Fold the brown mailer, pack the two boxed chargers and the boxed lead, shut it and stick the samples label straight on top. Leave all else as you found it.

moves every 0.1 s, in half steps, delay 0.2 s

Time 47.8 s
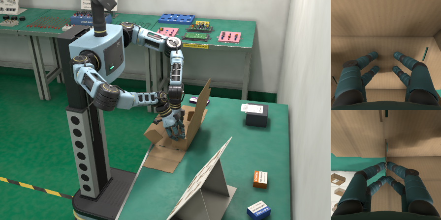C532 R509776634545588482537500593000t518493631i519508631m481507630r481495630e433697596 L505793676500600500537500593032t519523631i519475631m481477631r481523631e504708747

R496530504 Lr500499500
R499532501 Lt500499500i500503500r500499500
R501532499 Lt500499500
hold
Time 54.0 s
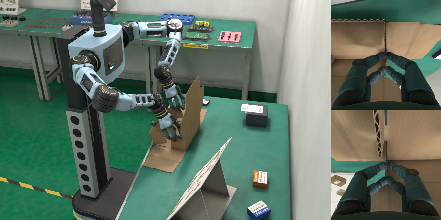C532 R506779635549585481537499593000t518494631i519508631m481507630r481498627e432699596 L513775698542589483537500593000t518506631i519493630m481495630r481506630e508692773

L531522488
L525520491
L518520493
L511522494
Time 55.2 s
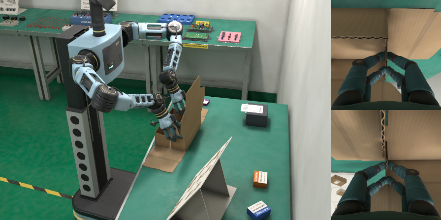C532 R506779635549585481537499593000t518494631i519508631m481507630r481498627e432699596 L520780696543588483537500593000t518507631i519493630m481496629r481505629e508695770

R503512500t500506497i500489495m500491496r500506498
Rt500502499i500496498m500497499r500502499
R503512500t500499500i500501500m500501500r500499500
Rt500497500i500503500m500503500r500497500
Rt500495500i500505500m500506500r500495501
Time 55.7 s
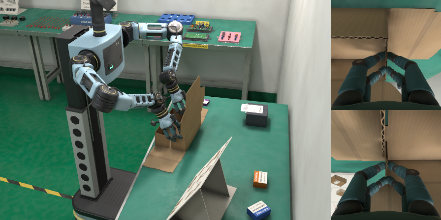C532 R506779635548586481537500593000t518494631i519509631m481508631r481497627e432699596 L520780696543589483537500593000t518507631i519493630m481496630r481505629e508695770

Rt500491500i500507499m500509500r500488503
Rt500493500i500505499m500506500r500484504
Ri500502500m500503500r500483505
R501498496t500494500i500506500m500506500r500486502
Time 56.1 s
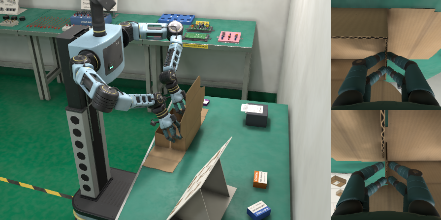C532 R506779636547586481537500593011t518487631i519514631m481514631r481491628e432699596 L520780696543589483537500593000t518507631i519493630m481496630r481505629e508695770

R486462483501500507500t500483500i500517500m500517500r500481501
R467430462503500511500t500472500i500528500m500528500r500474500
R450434426506502523500t500465500i500536500m500536500r500466500
R437460393509502534500t500466500i500537500m500537500r500467500e410460460
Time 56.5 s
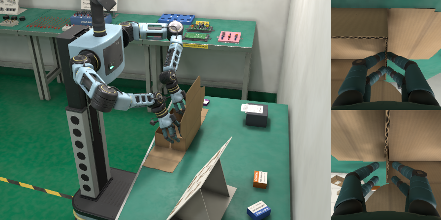C532 R504776634545587482537500593034t518474631i519525631m481525631r481472631e432699596 L520780696543589483537500593000t518507631i519493630m481496630r481505628e508694770

R432488369512502539500e411472466
R431502359513502544500t501488499r500487499e418480475 Le500510494
R429508355513502544500i500505499r500495499e431488485
R429508355513502544500
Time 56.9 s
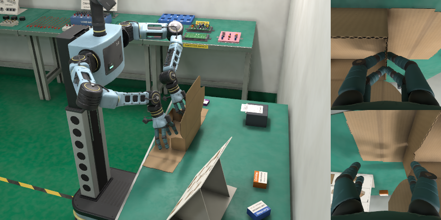C532 R493770618530594486537502593110t518436631i519563632m481563632r481437632e418692589 L520780696543589483537500593000t518507631i519493630m481495630r481505628e508694770

R429512355513502541500
R431524362512504537500
R444560386507502527500
R458590417
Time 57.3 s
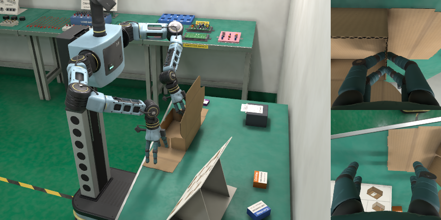C532 R481771595507599493537504593112t519434631i519566631m481566631r481434631e407691587 L520780696543589483537500593000t518507631i519493630m481495630r481504628e508695771

R477582449
R488552475
hold
R503508497
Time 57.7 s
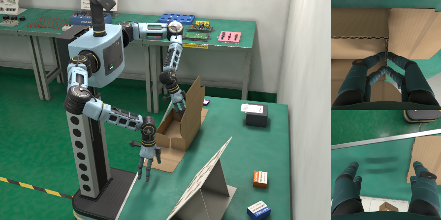C532 R474782583499600496538504593112t519434631i519566631m481566631r481434631e406694587 L520780695543589483537500593000t518507631i519493630m481495630r481504628e508695771

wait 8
Lr500492497
Lm500511495r500493497
Lm500509495r500495497
R504518499 Lt500491496m500510495r500493497
R507546496500502503500
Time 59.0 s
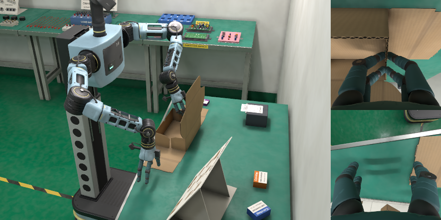C532 R473784581499600495538505593112t519434631i519566631m481566631r481434631e407695587 L520780695543589483538500593000t518507631i519493630m481495630r481504628e508695770

R511562494500494503500e535518507
R518560493501480501500e541514509
R524544498500468500500e534514508 Lm500510496
R528524508500466500500e528506508
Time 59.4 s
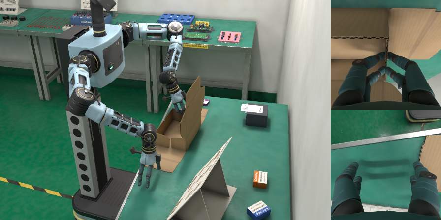C532 R474791581497600495536505593112t519434631i519566631m481566631r481434631e409697587 L520780695543589483538500593000t518507631i519493630m481495629r481504627e508695770

R527510515499470499500e517508505
R523506514499476496500e509500503
R516506510496484487500m500504498e484502496
R509504506494488475500m500506497e459494491
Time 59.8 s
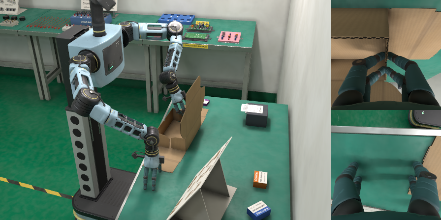C532 R477794581499600496519504598112t519434631i519565631m481562633r481434631e414698588 L520780695543589483538500593000t518507631i519493630m481495629r481504627e508695770

R503502506490494459500i500501499m500509497e426494487
R497498506488498444500m500511496
R492498511487512439500m500511496
R483498520487530448500i500499501m500512496
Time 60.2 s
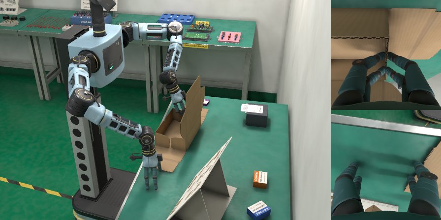C532 R478793581515599493514505599112t519434631i519567630m481560633r481434631e409698587 L520780695543589483538500593000t518507631i519493630m481495629r481504627e508695770

R476500527490552468500m500512495
R471502530496574490500i500498502m500512495
R478500523506572520500m500513494
R496496513520548551500m500512495
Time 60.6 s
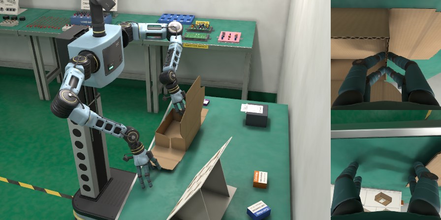C532 R475792583538591483533504594112t519434631i519566631m481562633r481434631e394698586 L520780695543589483538500593000t518507631i519493630m481495630r481504627e508695771

R518490507533510563500i500503499m500511495
R537484508537474556500i500504498
R541480515537462534500m500508496
R536478524531470514500i500507497m500509496
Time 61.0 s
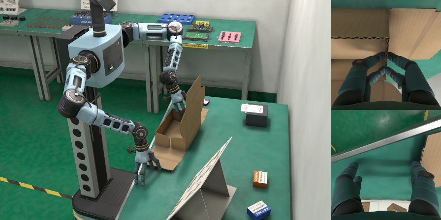C532 R472791584510599487553506585112t519434631i519562633m481567631r481434631e400698586 L520780695543589483538500593000t518507631i519493630m481495630r481504627e508695771

R527476532527484501500i500510496m500513494
R523472539521492496500i500512495m500516493
R522470544517498494500m500515493
R522466546514500494500i500507497
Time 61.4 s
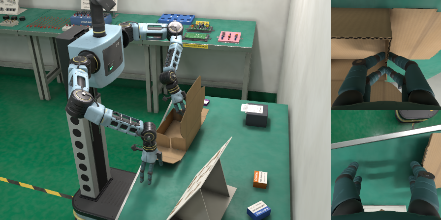C532 R476788587502600506539494592112t519434631i519563632m481565632r481434631e408698587 L520780695543589483538500593000t518507631i519493630m481495630r481504627e508695771

R525462552513500496500i500502499
R528458561i500497501m500504498e506484500
R532452570507500499500t500503501i500492503m500490504r500504501e516482501
R535448582t500511503i500481506m500478508r500516504
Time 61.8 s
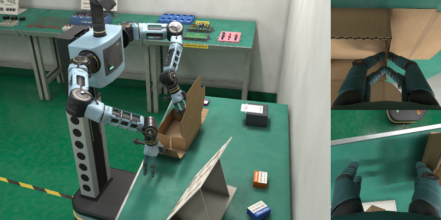C532 R480782595506599514538485591112t519434631i519570629m481575627r481434631e407697587 L520780695543589483538500593000t518507631i519493630m481495630r481504627e508695771

R539448592t500520504i500468506m500465508r500530505
R543452599503498500500t500531503i500451502m500451502r500548501
R545460600507498499500t500525501i500460498m500460498r500540498
R542472597508500497500t500523497i500465491m500464491r500536491
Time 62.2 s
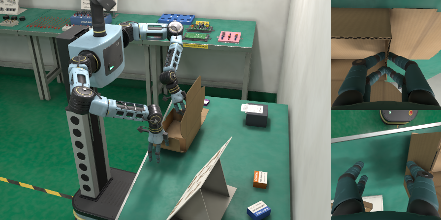C532 R485774608506599516538483591081t519449634i519547636m481547636r481453635e410695587 L520780695543589483538500593000t518507631i519493630m481495630r481504627e508695770

R539486592511500497500t500510496i500487493m500486493r500513493e544494512
R536500586511500497500t500475497i500546496m500546496r500460498e543500514
R533512577513500496500t500473498i500557496m500556496r500457501e541510515
R532526570514500494500i500557491m500557491e534520514
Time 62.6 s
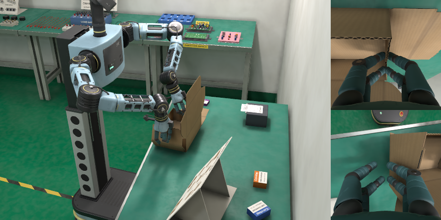C532 R491769624508598520537478590020t519474632i519510630m481510630r481489630e417694589 L520780695543589483538500593000t518507631i519493630m481495630r481504627e508695770

R528538563514500494500t500496498i500534488m500534488r500487498e531522514
R525550558511500494500
R522554546503500497500t500504500i500489504m500491503r500502500
R515556534490500504500i500482506m500483506
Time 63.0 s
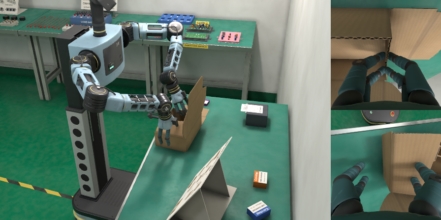C532 R496772634510596527537471588103t519448631i519567626m481565626r481450632e424696591 L520780695543588483538500593000t518507631i519493630m481495630r481503627e508695770

R509554520476500510500t500505500i500482506m500481506r500504500
R504550507466500515500i500486504m500485504r500504500
R500542497459500516500t500505498i500495502m500494502r500504500
R498534487459500516500r500504498 Lm500512494r500492498
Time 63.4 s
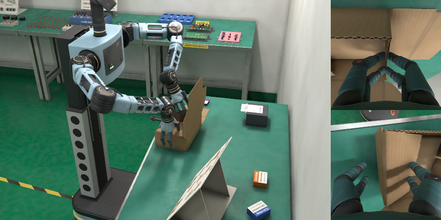C532 R498780640509596525537473589088t519452631i519557629m481557629r481451631e430699595 L520780695543588482538500593000t518507631i519493630m481495630r481503627e508695770

R498530487465500513500t500505493r500504496
R501530493475500509500r500505492e537500528
R501530499t500505491r500505491e529502522
R503526500t500503495r500504493e519504515
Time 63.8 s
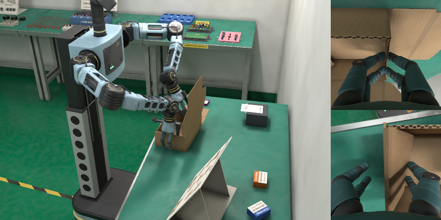C532 R498787639500600503538497592077t519459626i519553631m481553631r481457629e438699600 L520780695543589482538500593000t518507631i519493630m481494630r481503627e508695770

R503522500t500504501i500489501m500489501r500507502e509508508
R503520500t500502504r500505505
R501518499t500504500i500487501m500486501r500507501
R501516499t500504497i500489500m500489500r500506498
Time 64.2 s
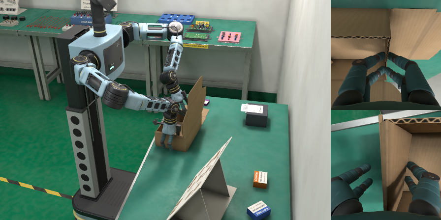C532 R498791639499600498538502592070t519464622i519550631m481550631r481463624e442700603 L520780695543589482538500593000t518507631i519493630m481493630r481502627e508695770

R501512499t500504496i500490500m500489500r500507496
R501510499t500505495i500490499m500489499r500506494
R500512497t500505496i500490499m500489499r500506494
R500514497499500501500t500505496i500488499m500488499r500505494
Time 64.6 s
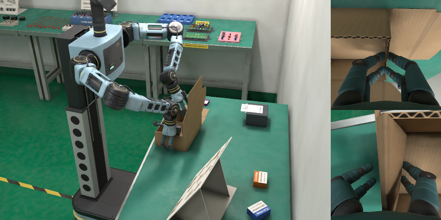C532 R498793639499600498538502592056t519468620i519541632m481540631r481470624e442701604 L520780695543589482538500593000t518507631i519493630m481493630r481502627e508695770

Rt500505496i500487499m500487499r500505495
Rt500505496i500485499m500485499r500505495
Rt500505496i500484498m500484498r500505495
Rt500504496i500484498m500483496r500505495
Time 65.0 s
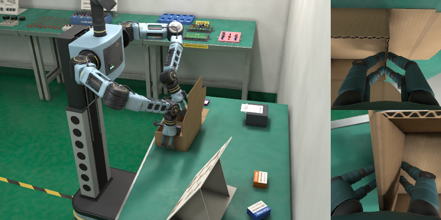C532 R498793640500600499538501592045t518475614i519536631m481536631r481478616e442702604 L521780695543589482538500593000t518507631i519493630m481493630r481502627e508695770

Rt500505494i500482489m500482487r500507492
R497512489t500508492i500477476m500477474r500509489
hold
Rt500505497i500488483
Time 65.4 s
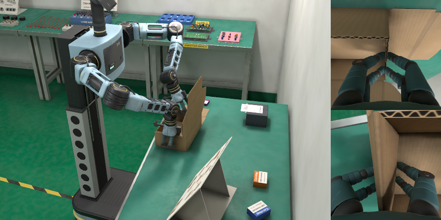C532 R498794639499600499538501592028t519481608i519525626m481525626r481484609e442702604 L521780695543589482538500593000t518507631i519493630m481493630r481502627e508695770

Rt500509496i500490485m500490486r500508496
hold
Rr500509496
Rt500505497
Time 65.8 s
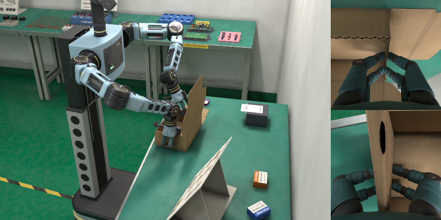C532 R498795639499600498538502592012t519488606i519517610m481517609r481488604e443702604 L521780695543589482538500593000t518507631i519493630m481493630r481502627e508695770

Ri500491493m500490492r500508495
Ri500490493r500508494
Rt500505496m500489491
Ri500489492m500488491r500509493
Rm500488490
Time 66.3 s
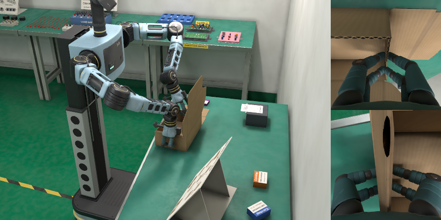C532 R498795639499600497538503592011t519490605i519517608m481517608r481490604e443702604 L521780695543589482538500593000t518507631i519493630m481493630r481502627e508695770

Rt500505496i500488491r500510492
Rt500506495m500487489r500510491
Ri500488491r500511491
Rt500506495i500487490m500486489r500511490
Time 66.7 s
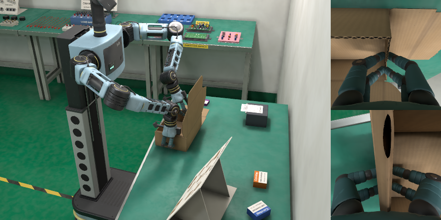C532 R498795639499600497538503592010t519490605i519517608m481517608r481491604e443702604 L521780695543589482538500593000t518507631i519493630m481493630r481502627e508695770

hold
Rt500506494i500486490m500486488r500512489
Rt500507494m500486488r500512488
Rm500485488
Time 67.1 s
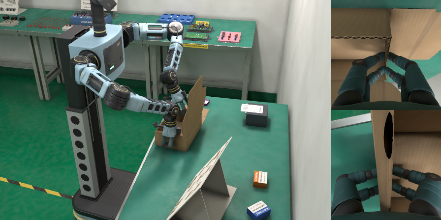C532 R498795639499600497538503592009t519491605i519516608m481516608r481491604e443702604 L521780695543589482538500593000t518507631i519493630m481493630r481502627e508695770

Rt500507493i500486489m500485487r500513487
hold
Rt500507493
R501498499
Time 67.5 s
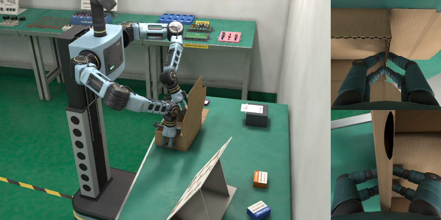C532 R498795639498600497538503592008t519491605i519516608m481516608r481492604e443702604 L521780695543589482538500593000t518507631i519493630m481493630r481502627e508695770

hold
hold
R501496499r500513486
Ri500486490m500485488
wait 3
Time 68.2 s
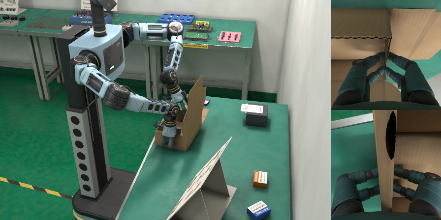C532 R497795639498600497538503592008t519492605i519516608m481516608r481492603e443702604 L521780695543589482537500593000t518507631i519493630m481493630r481502627e508695770

R501506499t500507493
R501512499t500505495i500491494m500490492r500510489
R503518500t500503497i500496497m500494495r500507492 L503516500t500490496i500513494m500515494r500492498
R503518500t500501498i500498499m500496497r500505494 L503508500
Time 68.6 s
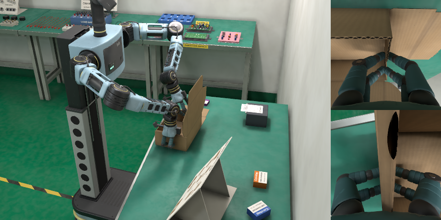C532 R497795638499600498539503592007t519492605i519515608m481515608r481492603e443702604 L521780695543589482537500593000t518507631i519493630m481493630r481502627e508695770

R501520501t500500499i500500499m500498498r500504495 L503502503
R501524501r500503496 L504498501r500492497
R501528501t500499501i500498497m500498497r500500502 L504498501
R501532501t500503501i500496496m500495497r500503502
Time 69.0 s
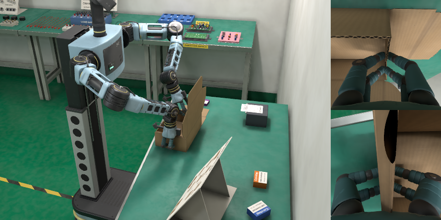C532 R497796638499600498539502592009t519491605i519516609m481516608r481492603e442703604 L520780695543589483537500593000t518507631i519493630m481493631r481502628e508695770

R501532501m500497498r500504502
R500532500t500504500i500498498
Ri500499499
hold
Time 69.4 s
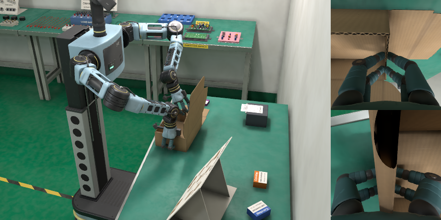C532 R498796638500600498539502592007t519491606i519514606m481514606r481491605e442703604 L520779695542589483537500593000t518506631i519493630m481492632r481503628e508694771

hold
hold
R500530503i500499500m500499500r500502500
R500528503t500501500r500501500
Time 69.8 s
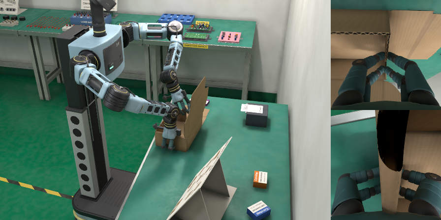C532 R498797638500600498538502592006t519492606i519515606m481514606r481492605e442704604 L520779695542589483537500593000t518506631i519493630m481492632r481503628e508694771

R499514504t500499500i500501500m500501500r500499500
R499498504t500497500i500503500m500503500r500497500
R500490503t500496500i500504500m500504500r500496500
R500488503t500500501i500499501m500499501r500500502
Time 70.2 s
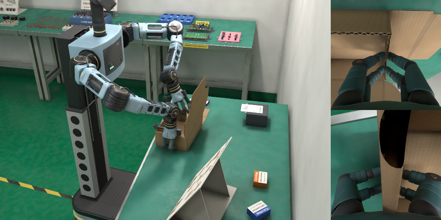C532 R498797638499600499538501592008t519492607i519516606m481515606r481491605e442704604 L521779695542589483537500593000t518506631i519493630m481492632r481503628e508694771

R500488503t500507497i500489495m500489495r500510496
Rt500512492i500480487m500481487r500517488
Rt500512490i500481485m500481485r500518484
Rt500510492i500484488m500484488r500515486
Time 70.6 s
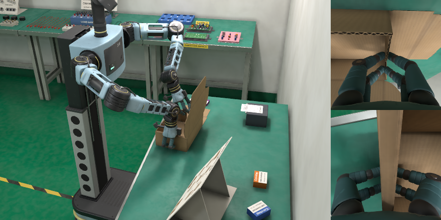C532 R498795639499600498538502592005t519493606i519514606m481513605r481493606e442703604 L521779695542589483537500593000t518507631i519493630m481492632r481502628e508694771

Ri500485488m500485488r500515486
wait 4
R496500501
hold
hold
hold
R494504500500498500500t500508493i500486489m500487489r500514487
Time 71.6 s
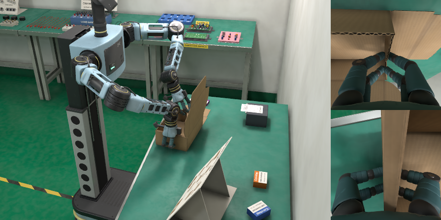C532 R498795639499600498538502592002t519494606i519512605m481512605r481493605e442702604 L521779695542589483537500593000t518507631i519493630m481492632r481502628e508694771

R492508500t500506496i500490493m500490494r500511491
R492512500t500504497i500492495m500493495r500509493
R493516501t500503498i500494496m500495497r500507494
R494518500t500502498i500495497m500496497r500506495
R494524500t500502499i500496498m500497499r500505496
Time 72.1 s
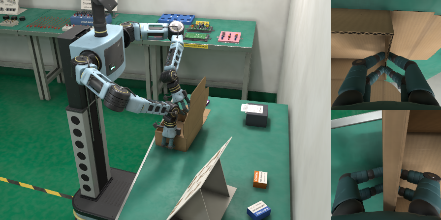C532 R497796639499600498538502592003t519494606i519513606m481512606r481493606e442703604 L521779695542589483537500593000t518507631i519493630m481492632r481502628e508694771

R494528500t500501500i500497499r500504498
R494532500
R494534500r500503499e509512511
R494534500m500498500r500503500
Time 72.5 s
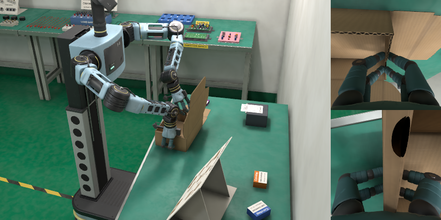C532 R497796639499600499538502592004t519493606i519513605m481513605r481493605e442703604 L521779695542589483537500593000t518506631i519493630m481492632r481503628e508694771

Rt500501500i500497500
hold
hold
Rr500503500
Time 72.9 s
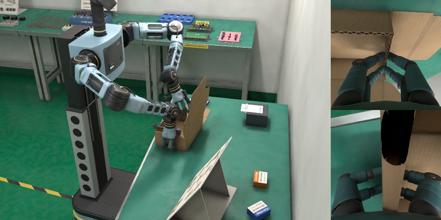C532 R497797639500600498538502592004t519493606i519513605m481513605r481492604e442703604 L521779695542589483537500593000t518506631i519493630m481492632r481503628e508694771

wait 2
Ri500498500
L501502499t501493497i500511495m500512494r500493497
Lt500498499i500504498m500504498r500498499
Lt500501500i500499500m500499500r500501500
Lt500503500i500497500m500497500r500503500
Lt500505500i500495500m500495500r500505500
